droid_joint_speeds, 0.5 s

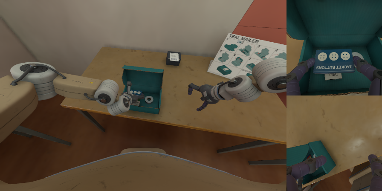R joints 83 61 -94 128 -57 -26 -69, 398 -258 172, 44 25 -86, -67 -54 -50, 86, tips 0 -23 130, 0 79 144. L joints 75 12 -108 103 -47 -64 -118, 458 50 119, 72 -19 -67, -19 -98 7, 74, tips 0 45 146, 0 -46 147. Torso joints 554. Base. Head 0 55. Camera 90 -3 632, 57 0 -82, 0 -100 0

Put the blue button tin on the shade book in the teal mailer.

[0.00, 0.00, 0.00, 0.00, 0.00, 0.00, 0.00, 0.32, 0.000, 0.000, 0.000, 0.000, 0.000, 0.000, -0.02, -0.24, -0.26, -0.58, 0.41, 0.24, -0.26, 0.53, 0.000, 0.000, 0.000, 0.000, 0.000, 0.000, 0.000, 0.000, 0.000, 0.000, 0.00, 0.00]
